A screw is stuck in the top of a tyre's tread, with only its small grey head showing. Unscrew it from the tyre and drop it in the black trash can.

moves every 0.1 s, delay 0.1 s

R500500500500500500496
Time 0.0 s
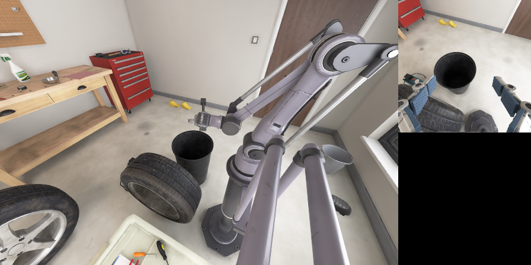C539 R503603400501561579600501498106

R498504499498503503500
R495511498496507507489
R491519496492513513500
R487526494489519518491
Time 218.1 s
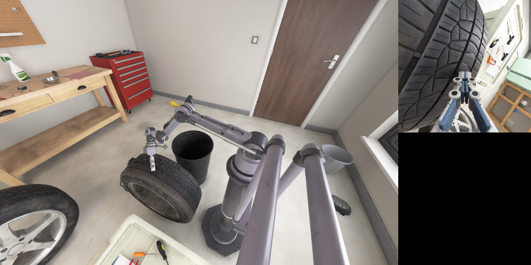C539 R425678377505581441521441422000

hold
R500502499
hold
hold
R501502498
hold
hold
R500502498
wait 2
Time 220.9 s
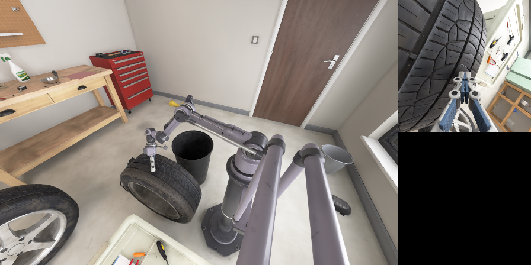C539 R425678376505581441521442422000

R500502497
hold
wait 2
R500502497
hold
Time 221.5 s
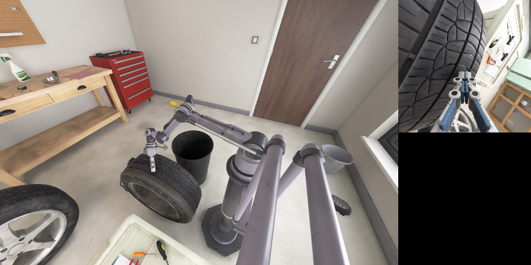C539 R425678375505581441521442422000

hold
hold
R500502498
R500502497
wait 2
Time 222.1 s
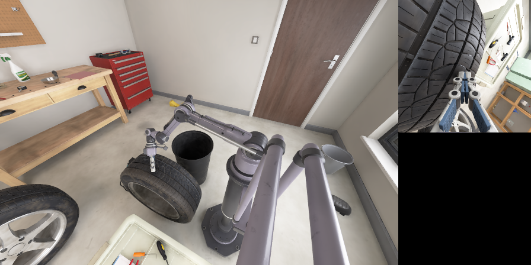C539 R425678375505581441521442422000

hold
R500499500
R500496500501500500500
R500494500506500502500
R499495499511501505514
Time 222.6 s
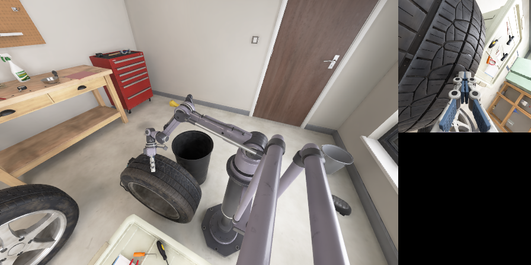C539 R425678375505581441521442422000

R500496499514502506500
R500497500514502506500
R500499499514502506500
R500500499514502506500
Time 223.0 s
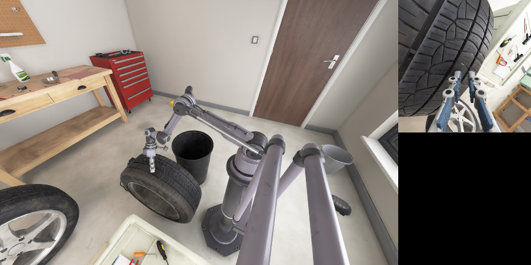C539 R425676374497591458523460411014

R499499499514502506500
R499500500514502506500
R500501499513502506500
R500502499513502506500
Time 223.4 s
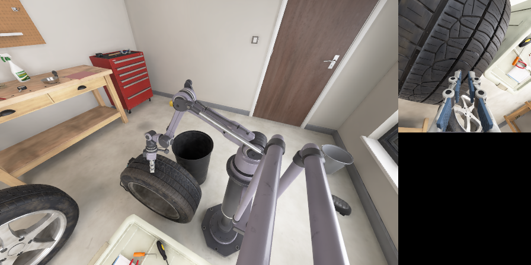C539 R425676374488596476523479405014

R499503499514502506500
R499504500513502505500
R500502500508501503500
hold
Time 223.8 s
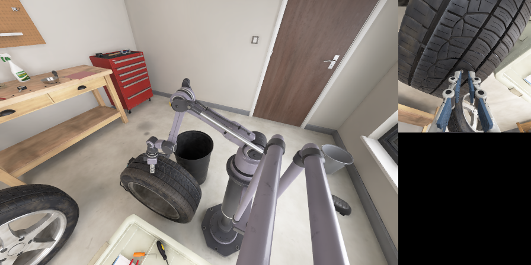C539 R425677374478598499521503402014

hold
hold
R500501500
R500502499
R500503499
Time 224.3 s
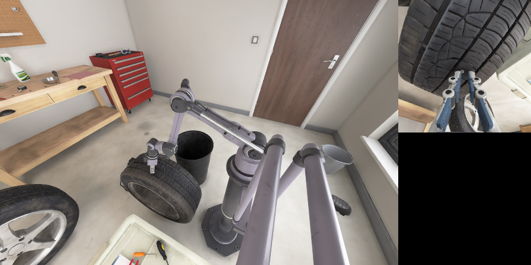C539 R425678374477597501521506402014

R500503500
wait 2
R500502500
R500502499
hold
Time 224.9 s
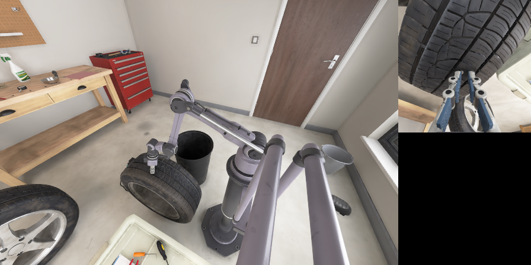C539 R425678374477597501521506402014

hold
R500502499
hold
hold
R500502498
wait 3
R500502498
hold
hold
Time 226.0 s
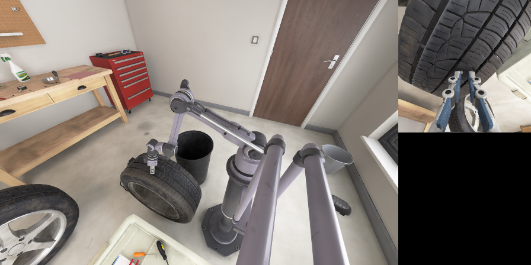C539 R425678373477597502520506402014

hold
R500502498
hold
hold
R500502498
hold
hold
R500504497
R500505497
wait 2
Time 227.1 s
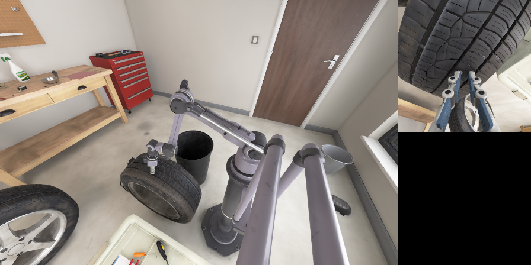C539 R425678373477597502520507402015

R500506497499497500500
R500508497499495499500
R500508497499496499500
hold
